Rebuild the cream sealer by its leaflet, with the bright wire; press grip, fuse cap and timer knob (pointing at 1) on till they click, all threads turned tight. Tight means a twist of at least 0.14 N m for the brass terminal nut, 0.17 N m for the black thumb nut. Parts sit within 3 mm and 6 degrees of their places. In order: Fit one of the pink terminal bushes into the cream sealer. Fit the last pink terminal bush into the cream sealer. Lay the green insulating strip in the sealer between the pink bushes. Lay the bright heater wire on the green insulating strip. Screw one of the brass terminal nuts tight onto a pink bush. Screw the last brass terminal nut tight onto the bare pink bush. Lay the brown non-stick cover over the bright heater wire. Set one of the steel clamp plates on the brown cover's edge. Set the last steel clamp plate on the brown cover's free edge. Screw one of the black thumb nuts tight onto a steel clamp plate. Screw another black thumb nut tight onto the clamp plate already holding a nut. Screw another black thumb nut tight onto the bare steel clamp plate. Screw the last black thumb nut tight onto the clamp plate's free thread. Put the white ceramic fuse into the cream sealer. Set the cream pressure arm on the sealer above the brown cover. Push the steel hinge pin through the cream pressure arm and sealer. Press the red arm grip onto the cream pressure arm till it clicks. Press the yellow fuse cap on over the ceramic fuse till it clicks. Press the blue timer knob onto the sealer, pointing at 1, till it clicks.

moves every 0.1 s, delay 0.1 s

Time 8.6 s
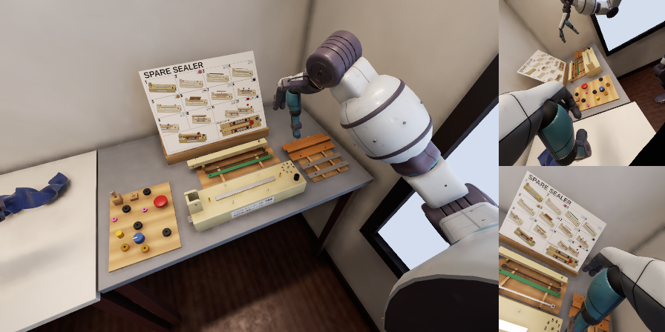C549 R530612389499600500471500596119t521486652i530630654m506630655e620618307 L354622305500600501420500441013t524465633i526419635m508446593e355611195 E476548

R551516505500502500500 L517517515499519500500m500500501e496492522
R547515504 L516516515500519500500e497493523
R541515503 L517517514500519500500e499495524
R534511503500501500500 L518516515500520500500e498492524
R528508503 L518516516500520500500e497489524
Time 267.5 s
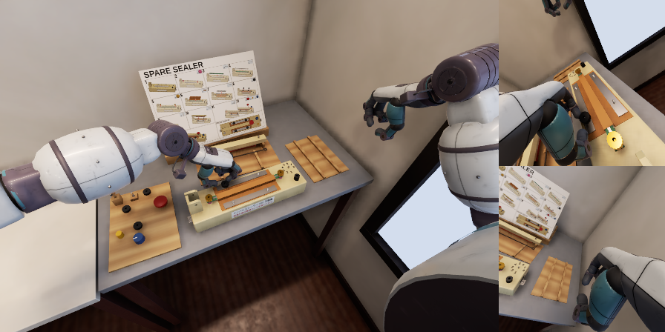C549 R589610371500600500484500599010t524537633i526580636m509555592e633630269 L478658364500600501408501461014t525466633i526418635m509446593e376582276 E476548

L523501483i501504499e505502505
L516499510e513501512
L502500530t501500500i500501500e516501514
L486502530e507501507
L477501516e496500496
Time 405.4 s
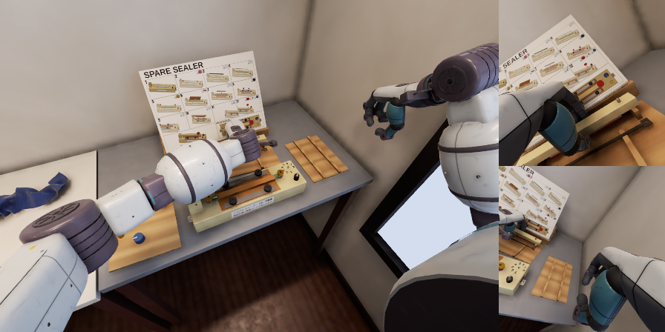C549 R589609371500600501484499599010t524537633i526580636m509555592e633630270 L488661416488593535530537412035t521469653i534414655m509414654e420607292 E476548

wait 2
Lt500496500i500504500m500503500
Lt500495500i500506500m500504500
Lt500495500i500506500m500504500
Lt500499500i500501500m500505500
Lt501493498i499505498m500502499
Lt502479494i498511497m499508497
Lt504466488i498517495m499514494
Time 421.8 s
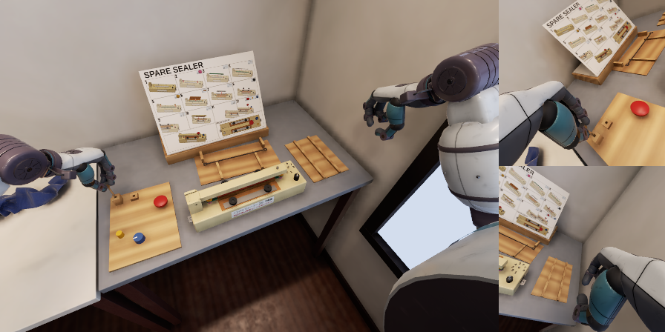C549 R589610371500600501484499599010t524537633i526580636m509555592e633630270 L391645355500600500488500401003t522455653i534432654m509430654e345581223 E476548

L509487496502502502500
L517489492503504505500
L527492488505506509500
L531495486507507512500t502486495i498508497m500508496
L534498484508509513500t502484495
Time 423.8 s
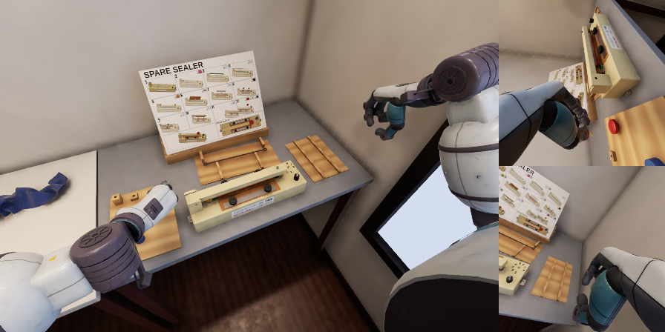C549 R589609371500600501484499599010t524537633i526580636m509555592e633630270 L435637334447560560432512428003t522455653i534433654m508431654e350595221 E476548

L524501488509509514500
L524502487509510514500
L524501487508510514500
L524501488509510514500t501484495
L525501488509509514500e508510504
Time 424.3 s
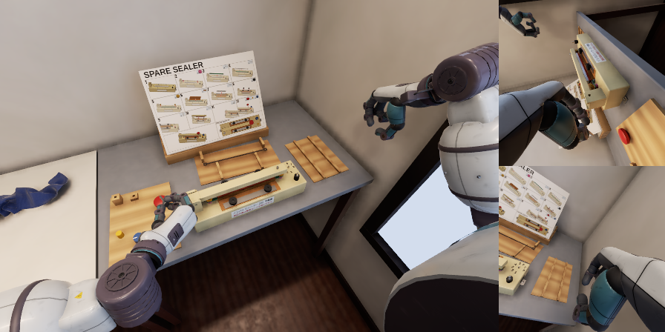C549 R589609371500600501484499599010t524537633i526580636m509555592e633630270 L447637328446536576419503442003t522455653i534433654m508431654e354602221 E476548

L526503486509509515500e508510505
L528501486509510515500
L529504485508510514500
L530507486508509513500
L529514486507508512500
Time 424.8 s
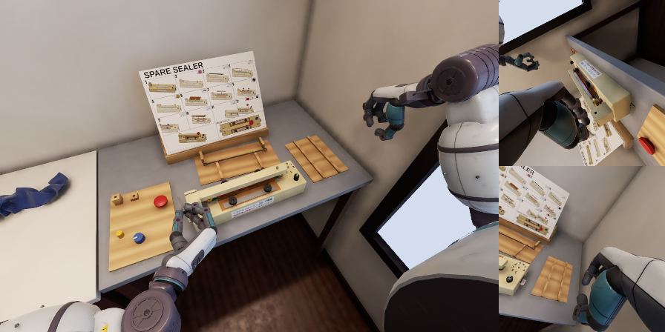C549 R589610371500600501484500599010t524537633i526580636m509555592e632630270 L461637322454511588411490455003t522455653i534433654m508431654e358608224 E476548

L521520490505506508500e511515504
L512523494e508511502
L505521498e506508500
L501516500
L499510500
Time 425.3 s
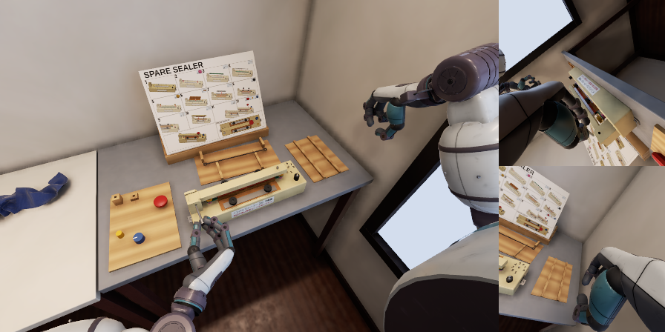C549 R589609371500600501484499599010t524537633i526580636m509555592e633630270 L471645318461499592409483461003t522455653i534433654m508431654e363615224 E476548

hold
hold
hold
L499500500500501500500
L498501500500504500500
L497501501500505500500
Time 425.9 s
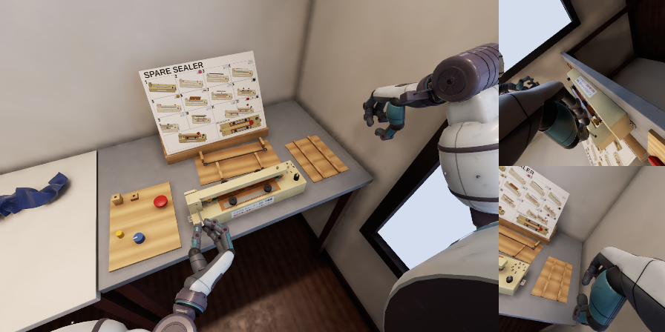C549 R589610371500600501484499599010t524537633i526580636m509555592e633630270 L471648318461499592409483462003t522455653i534433654m508431654e363616224 E476548

L497501503
L498500504
L498500505
L498500505
L498500505
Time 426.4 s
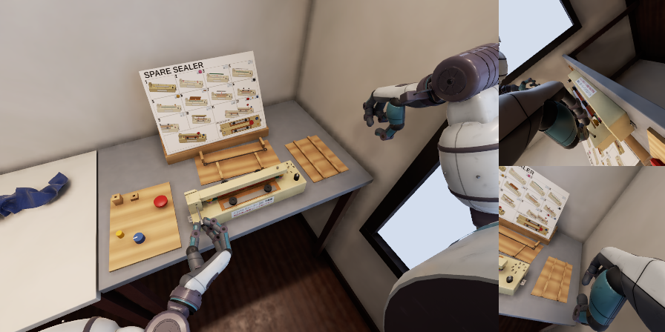C549 R589610371500600501484499599010t524537633i526580636m509555592e633630270 L470648319465499594408483466003t522455653i534433654m508431654e361613223 E476548

L498500504
L497500504
L497500505
L497500506
L498500506e499497505
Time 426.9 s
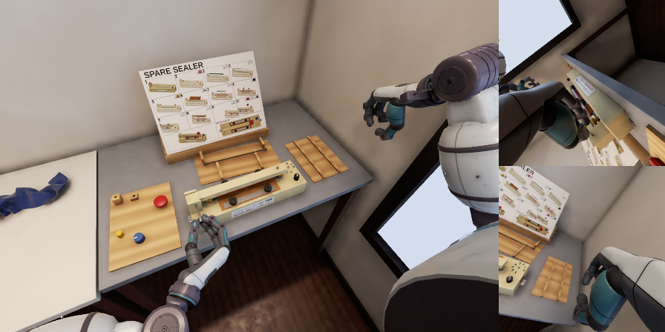C549 R589610371500600501484499599010t524537633i526580636m509555592e633630270 L468648322465499594408483466003t522455653i534433654m508431654e360612224 E476548

L498500505e499496505
L498499505t500485495i497509496
L498499506
L498500506
L497500506
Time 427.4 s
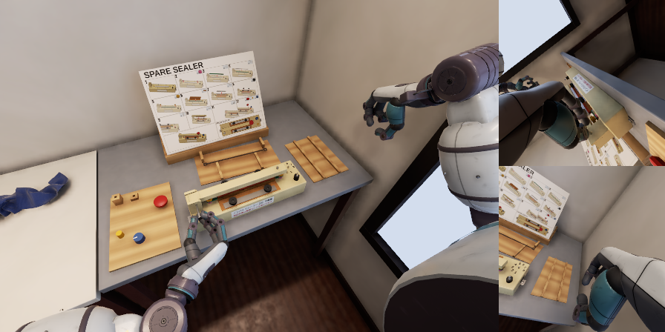C549 R589610371500600501484499599010t524537633i526580636m509555592e633630270 L467648324465499594408483466003t521455653i533433654m508431654e360611225 E476548

L497500506
L497500506
L498500505
L498500505
L498500505
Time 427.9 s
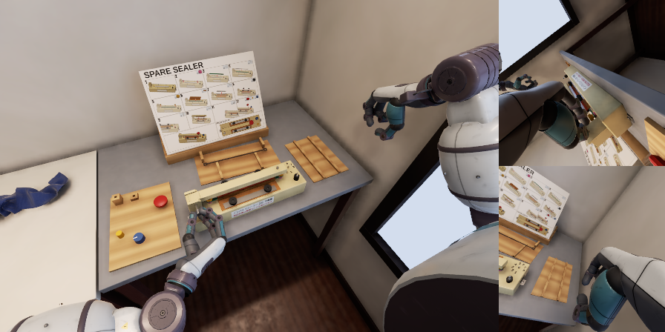C549 R589610371500600501484499599010t524537633i526580636m509555592e633630270 L466648327465499594408482466003t521455653i533433654m508431654e360610226 E476548

L497500506
L498500505
L498500505
L498500504
L498500504
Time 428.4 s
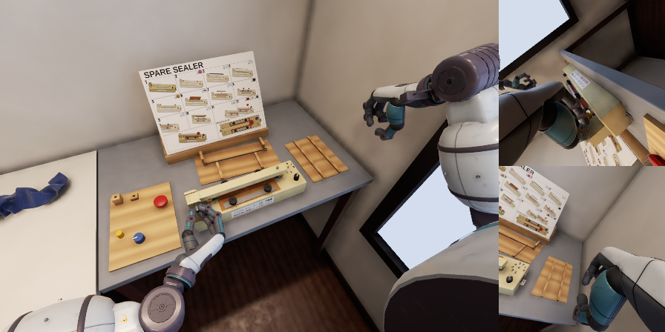C549 R589610371500600501484499599010t524537633i526580636m509555592e633630270 L465648330465499594408483466003t521455653i533433654m508431654e360610227 E476548

L498500503
hold
hold
hold
Lt500492498i499505499m500505498
Lt501500500i500501500m500501500
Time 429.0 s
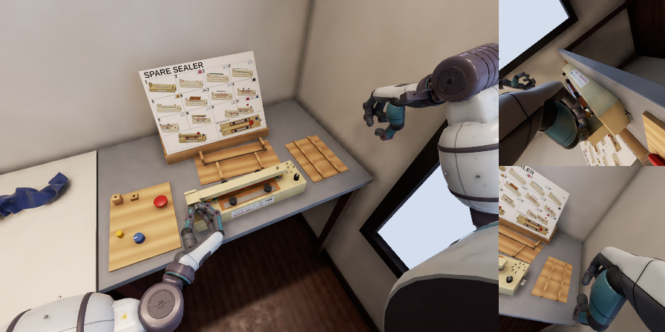C549 R589610371500600501484499599010t524537633i526580636m509555592e633630270 L464648331465499594408483466003t521455653i533433654m508431654e359609227 E476548

Lt500501500i500499500m500499500
hold
Lt500500499i500499499m500499499
Lt500500499i500499500m500498500
Lt500504500i499495500m500494500
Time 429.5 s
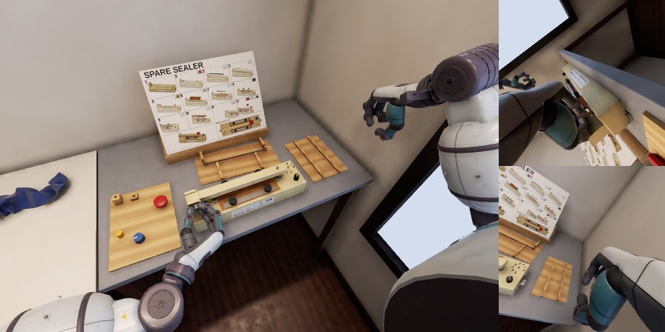C549 R589610371500600501484499599010t524537633i526580636m509555592e633630270 L464648331465499594408482466007t521457653i534430654m508429654e359609227 E476548

Lt500509500i500488500m500489500
Lt500509501i500488500m501490500
Lt500505500i500493500m501495500
Lt500501500
Li500501500m500501500
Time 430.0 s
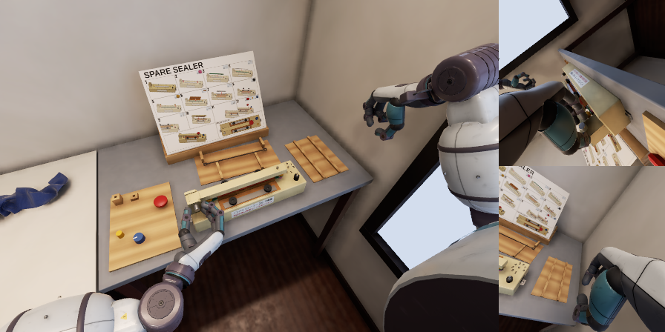C549 R589610371500600501484499599010t524537633i526580636m509555592e633630270 L464648331465499594408482466028t521466653i533418654m509418654e359609227 E476548

L501500498
L503500494e500500501
L505500490
L506499488
L509501491
L514503499
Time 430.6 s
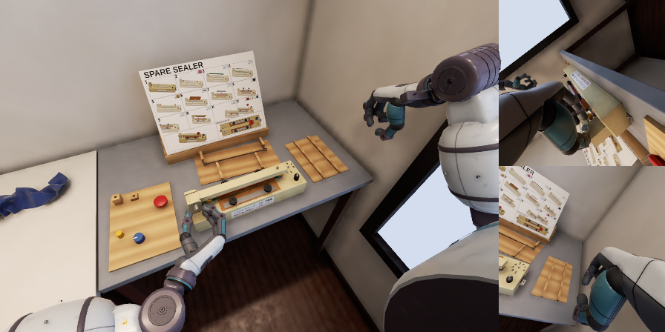C549 R589610371500600501484499599010t524537633i526580636m509555592e633630270 L466648328465499594408482466026t521466653i533419654m509419654e360610226 E476548

L517504506
L515503508e511508515
L510501506
hold
hold
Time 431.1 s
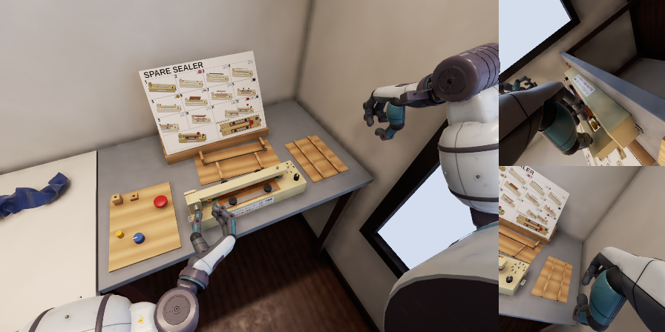C549 R589610371500600501484500599010t524537633i526580636m509555592e632630270 L472649329465499594408483466026t521465653i533419654m509419654e364614231 E476548

hold
hold
L500501500
L499501501
L498501502
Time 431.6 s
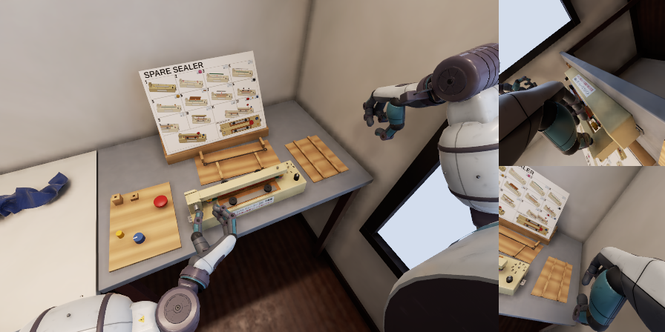C549 R589610371500600501484499599010t524537633i526580636m509555592e633630270 L473649329465499594408483466026t521465653i533419654m509419654e364614231 E476548

L498501503
L499501503
L499500503
L499499503
L499500503
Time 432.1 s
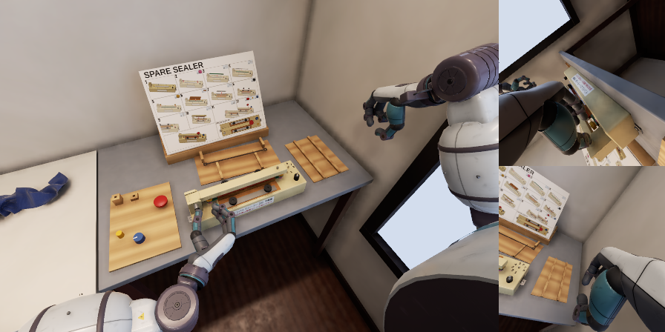C549 R589610371500600501484499599010t524537633i526580636m509555592e633630270 L472650331465499594408483466026t521465653i533419654m509419654e364614231 E476548

L499500504
L498500505
L497500505501501500500
L497500506t500500501
L500500501500500500500
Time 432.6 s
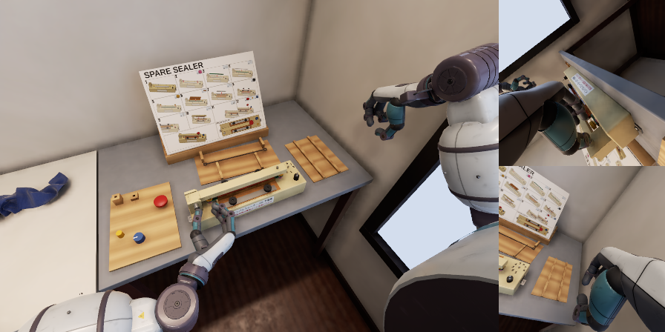C549 R589609371500600501484499599010t524537633i526580636m509555592e632630270 L471650331465499594408483466026t521465653i533419654m509419654e364614232 E476548

hold
hold
hold
Lt501500500
hold
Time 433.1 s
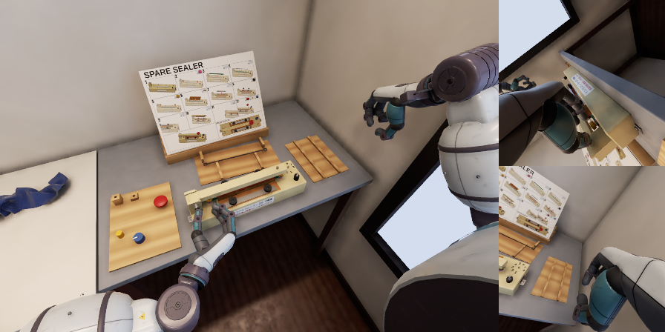C549 R589609371500600501484499599010t524537633i526580636m509555592e633630270 L472650331465499594408483465026t521465654i533419654m509419654e365614231 E476548

L500500499500501500500
L503500494
L504500492
L503500494
hold
L500500499
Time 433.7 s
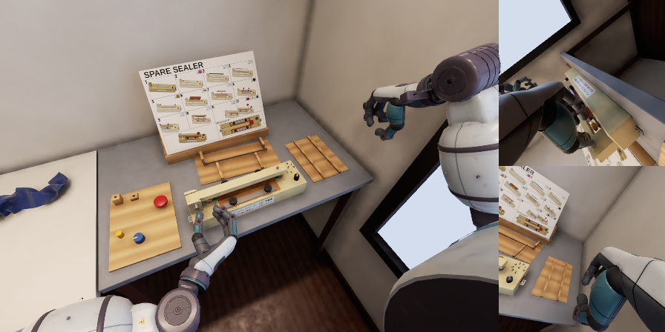C549 R589610371500600501484499599010t524537633i526580636m509555592e633630270 L473650329466499594408483466026t522465654i533419654m509419654e365615230 E476548

hold
L500499500t500502499i500498500m500499500
L500494500t500505499i500495500m500495500
L500486500t500508500i500492500m500492500
L498478501t500510500i500490500m500490500e493489505
L495472503t500510500i500490500m500490500e491485506
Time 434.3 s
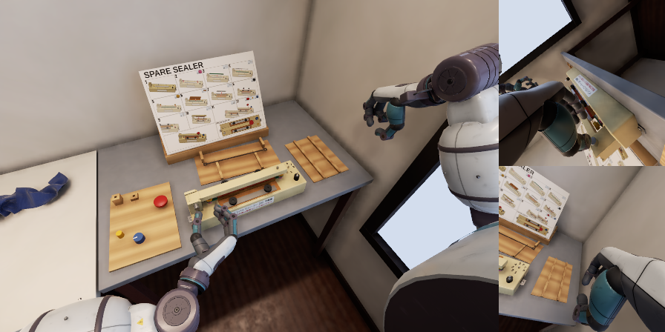C549 R589610371500600501484499599010t524537633i526580636m509555592e633630270 L473647328466499594408483466035t522469653i533414654m509414654e364614230 E476548

L489473507497496495500e492486504
L485477509494493490500e494490502
L483484509492491487500e496494501
L483491510492490486500e498497501
L483494510492489486500
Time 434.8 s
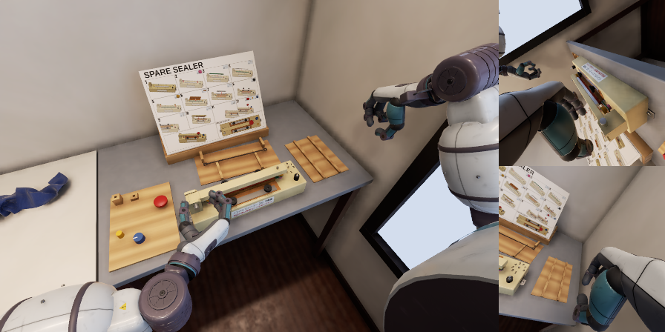C549 R589610371500600501484500599010t524537633i526580636m509555592e633630270 L467636331459510591409490460054t521479653i533404654m509404654e361608232 E476548

L483496510492489486500
L484498509492490486500
L485498509492490486500
L485498509492489486500
L485498509491489486500e499495505
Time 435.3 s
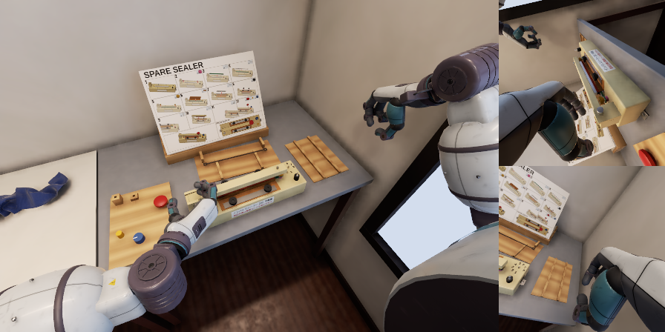C549 R589609371500600501484499599010t524537633i526580636m509555592e633630270 L458635336449534579417505445055t522479653i533404654m509404654e360608232 E476548

L485498509491490486500
L485497510492490486500
L485498509492490486500
L485497509492490486500
L485497509492490486500
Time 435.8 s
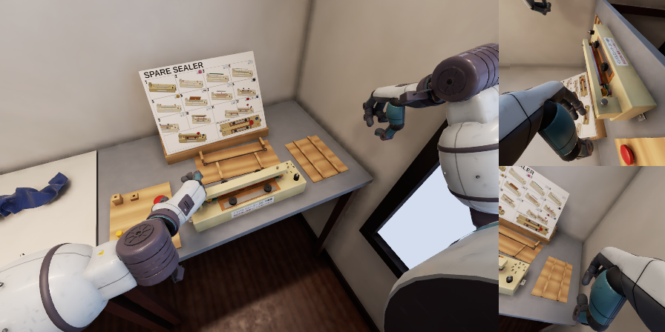C549 R589610371500600501484500599010t524537633i526580636m509555592e633630270 L451635340448557563431514429055t522479653i533404654m509404654e359606233 E476548

L485498509491490486500
L485498509491490486500
L485498509492489486500e497493504
L484499509492489486500
L483499509492490486500
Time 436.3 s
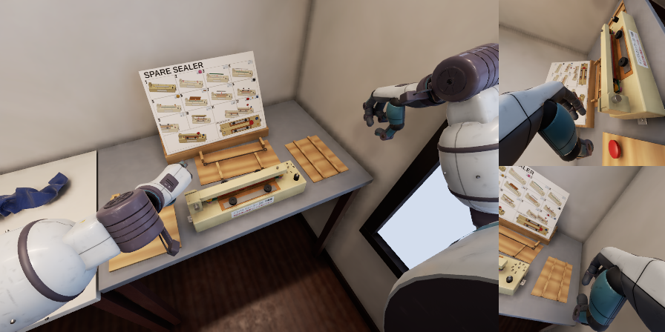C549 R589610371500600501484499599010t524537633i526580636m509555592e633630270 L443635344455578544448518416055t522479653i533404654m509404654e358603234 E476548

L483497510492490486500
L483498510491490486500
L483499510491490486500
L482500510492490486500
L481502510492490486500
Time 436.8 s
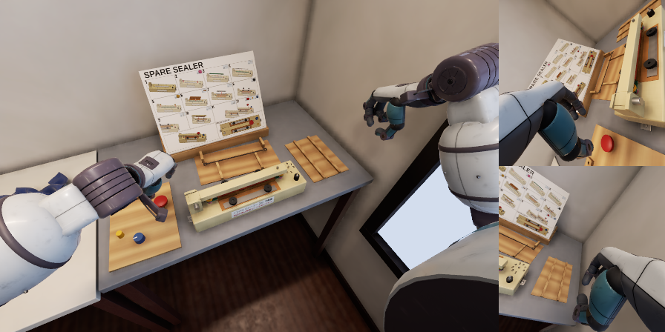C549 R589609371500600501484499599010t524537633i526580636m509555592e633630270 L436635348470592524468514406055t522479653i533404654m509404654e357600235 E476548

L481504510492490486500
L481508510492490486500
L482513509492490487500
L485520508492491488500
L489526506494492490500e502506497
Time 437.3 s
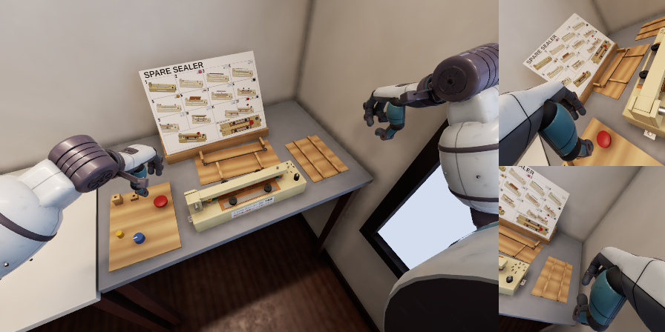C549 R589609371500600501484499599010t524537633i526580636m509555592e633630270 L427639352491599507487505401055t522479653i533404654m509404654e356600233 E476548

L494529503497495494500
L498528500
L501522499500500500500
L500516500
L500509500
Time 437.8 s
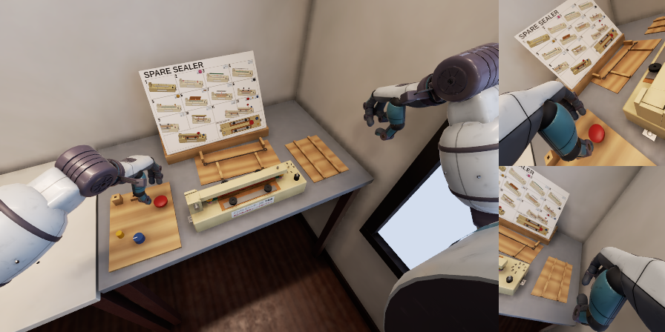C549 R589609371500600501484499599010t524537633i526580636m509555592e633630270 L425652353500600500495500400055t522479653i533404654m509404654e358604232 E476548

hold
hold
hold
hold
L504505500
L507511500
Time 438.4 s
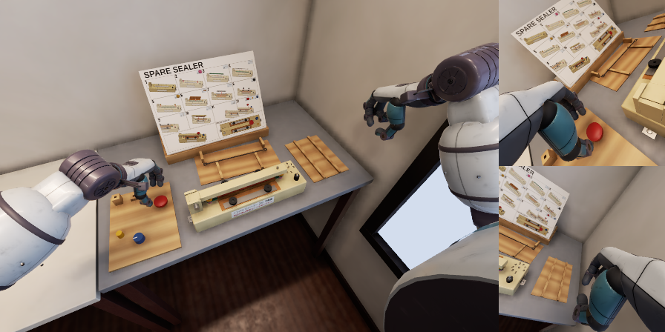C549 R589609371500600501484499599010t524537633i526580636m509555592e633630270 L425654353500600500495500400055t522479653i533404654m509404654e358605231 E476548

L508518500
L505519500
L502519500
L500516500
L500512500
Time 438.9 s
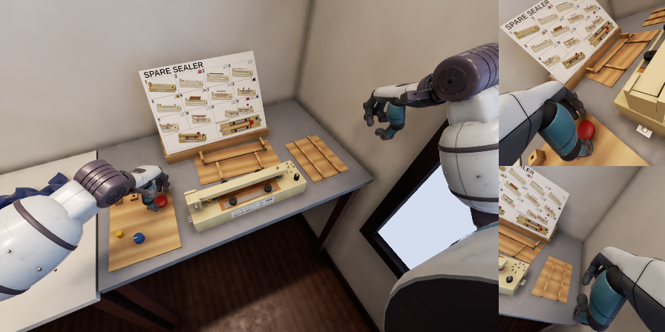C549 R589609371500600501484499599010t524537633i526580636m509555592e633630270 L427662353500600500495500400055t522479653i533404654m509404654e361609231 E476548

L501508500
L500504500
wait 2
L500500500
hold
Lt500496500i500503500m500503500
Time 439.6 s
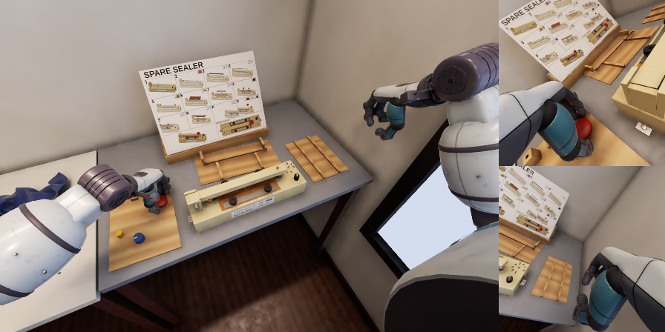C549 R589609371500600501484499599010t524537633i526580636m509555592e633630270 L427665353500600500495500400055t522479653i533404654m509404654e361610230 E476548

Lt500494500i500504500m500505500
Li500504500
Li500504500m500505500
Lt500497500i500504500m500504500
Li500504500m500504500
Lt500497500i500504500m500504500
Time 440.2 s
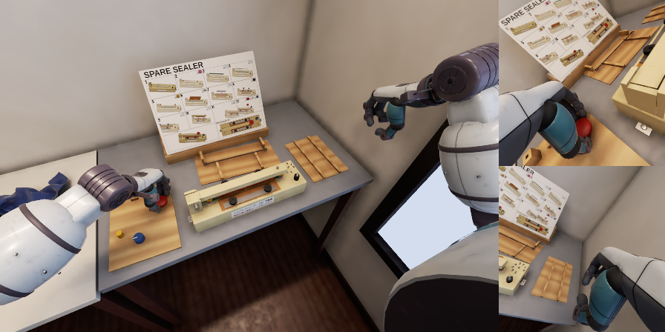C549 R589609371500600501484499599010t524537633i526580636m509555592e633630270 L427665353500600500495500400042t522473653i533410654m509411654e361610230 E476548

Lt500502500i500504500m500499500
Li500504500m500499500
Lt500495499i500502499m500503499
Lt501480496i499507498m500510497
Lt503467491i499512496m499515495
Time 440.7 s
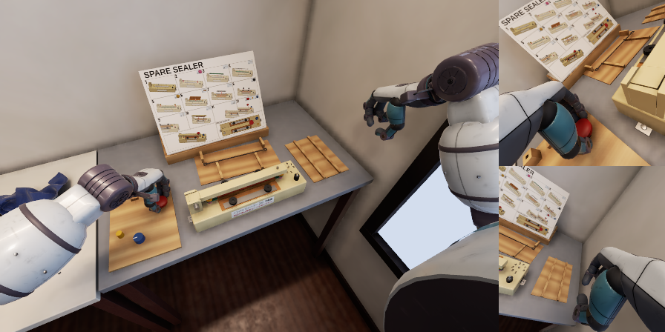C549 R589609371500600501484499599010t524537633i526580636m509555592e633630270 L427665353500600500495500400040t522474653i533415654m509412654e361610230 E476548

L500497500t503466490i498515496m499516495
L500493500t502473493i499513497m499514496e497494502
L503486501t502478495i499511498m500512497
L507482503m500512496
L516480506
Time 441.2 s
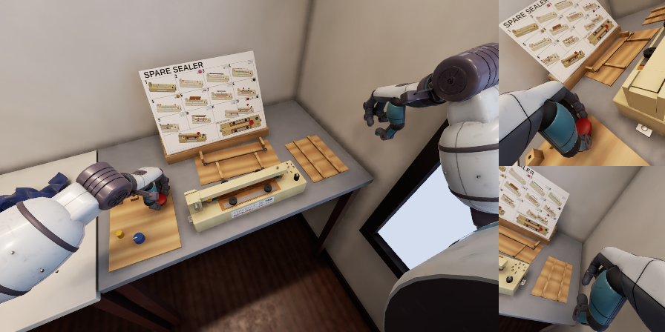C549 R589609371500600501484499599010t524537633i526580636m509555592e633630270 L427663353500600500495500400035t522470653i534415654m508414654e361609231 E476548

L524480510
L533481514
L539482517
L544483519e523503539
L548484520e526502541
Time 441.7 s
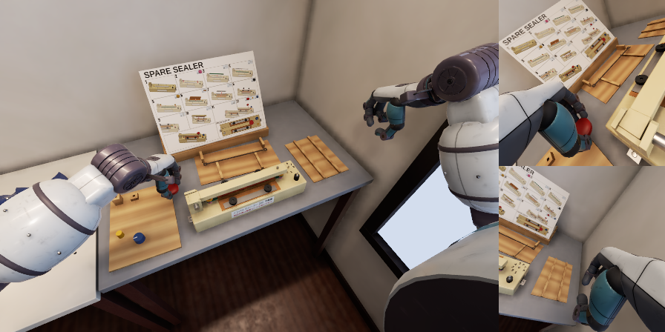C549 R589609371501600501484500599010t524537633i526580636m509555592e633630270 L441653358500600500495500400035t522470653i534415654m508414654e366610242 E476548

L550484520e529502542
L552484519e532503541
L552484517e533503539
L552483515e535501537
L553484511e535501535
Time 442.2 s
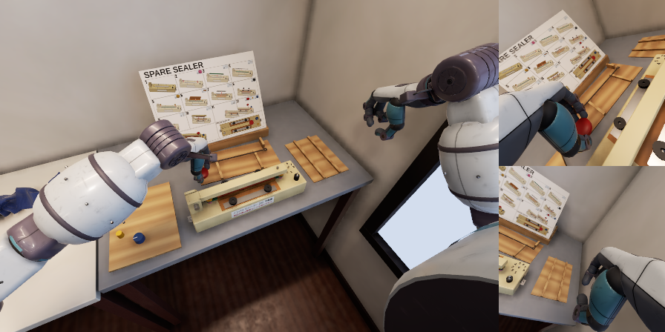C549 R589609371501600501484500599010t524537633i526580636m509555592e633630270 L465645368500600500495500400035t522470653i534415654m508414654e381611263 E476548

L553483508501499500500e536499533
L554484503e536499531
L554483500t502475493i498511497m500513495
L554484498t502472492i498513497m500514495
L553484498
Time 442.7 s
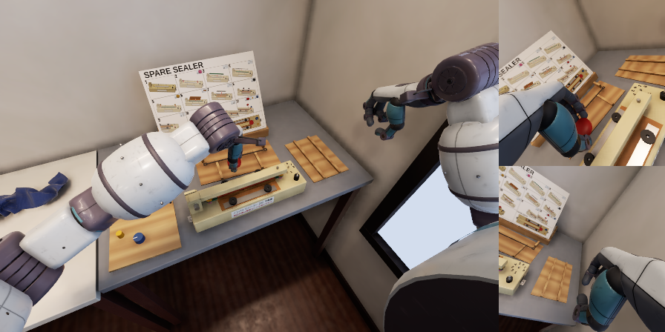C549 R589609371501600501484499599010t524537633i526580636m509555592e633630270 L490638371500600501496501400035t522470653i534415654m509414654e399611279 E476548

L550485498
L546488498t503470491i498514496m499515495e535494521
L540490497e530494518
L533491498e526495514
L525496498e521498509
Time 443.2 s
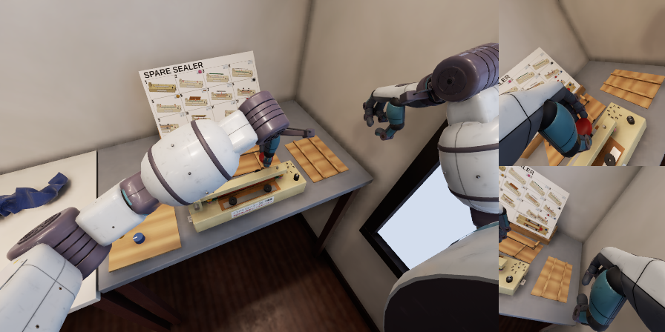C549 R589610371500600501484499599010t524537633i526580636m509555592e632630270 L516630370500600501496501400035t522470653i534416654m508414654e417609290 E476548

L517499499501500500500
L509502500
L504502500t502477494i498511497m500512496
L501500500i498510497
hold
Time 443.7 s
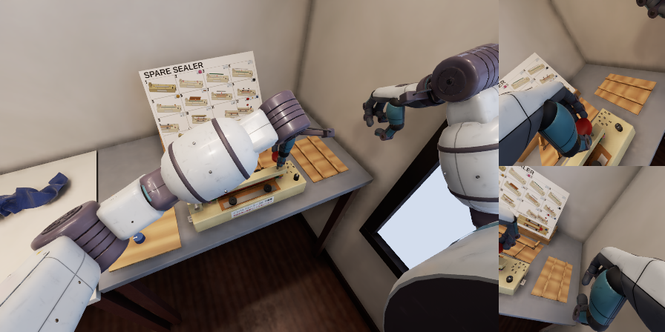C549 R589610371500600501484500599010t524537633i526580636m509555592e632630270 L525630369500600501496501400035t522470653i534416654m508414654e424609292 E476548

hold
hold
L500502500499499500500
L500505500499499501500
L500506500
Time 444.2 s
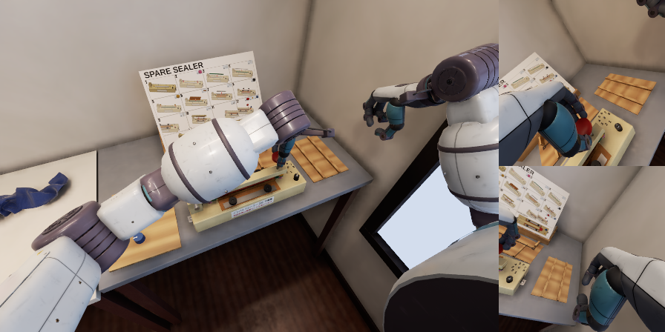C549 R589610371500600501484499599010t524537633i526580636m509555592e633630270 L525630369500600500497500400035t522470653i533415654m508414654e424609292 E476548

L500506500
L500506500
L500507500
L500507500
L500506501
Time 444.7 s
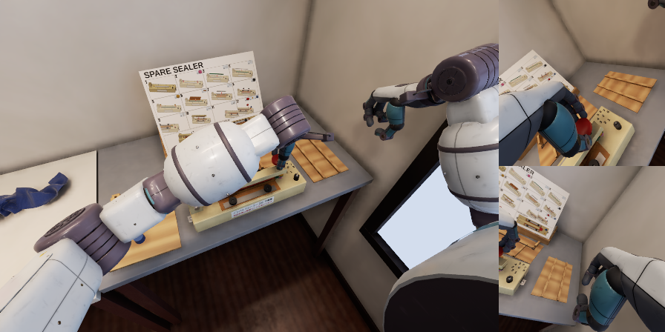C549 R589610371500600501484499599010t524537633i526580636m509555592e633630270 L525633369499600500497500400035t522470653i533415654m508414654e425610292 E476548

L500506501
L500506500
L499506500
L499504500t501477494
L500504500
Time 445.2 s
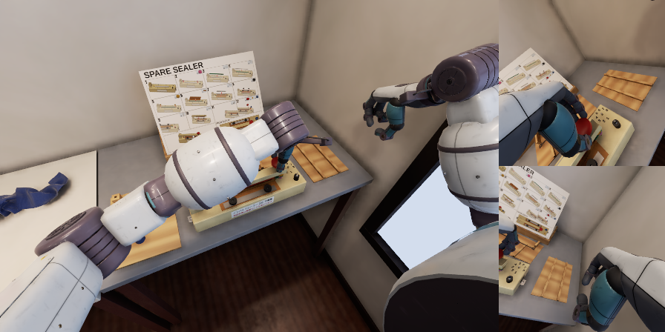C549 R589610371500600501484499599010t524537633i526580636m509555592e632630270 L524636369499600500497500400035t522470653i533415654m508414654e425612291 E476548

L501504500
L500504500
L500504500
L500504500
L500503500
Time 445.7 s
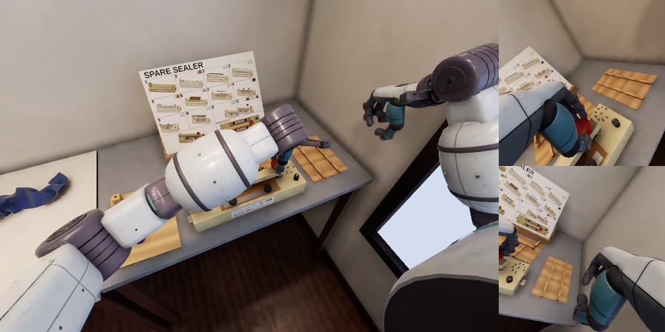C549 R589610371500600501484499599010t524537633i526580636m509555592e632630270 L524638369499600500497500400035t522470653i533415654m508414654e425613290 E476548

L500503500
L500503500
L500503500
Lt501476493i499512497
L500500500t501474493m500514495
Lt501471491i498514496m500515494
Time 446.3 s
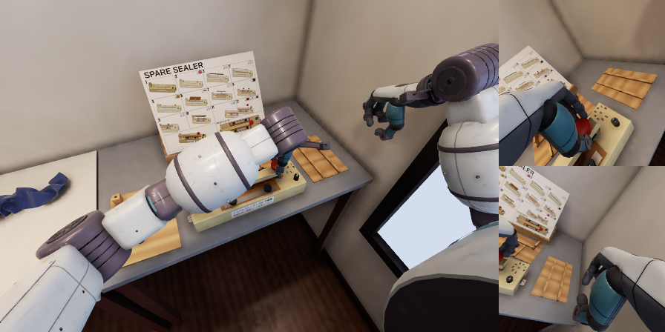C549 R589610371500600501484499599010t524537633i526580636m509555592e632630270 L524639369499600500497500400035t522470653i533415654m508414654e425613290 E476548

hold
hold
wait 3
L500501500t503463487i498518495m500519493
L500503500t503462487
L500505500t503461486m499520492
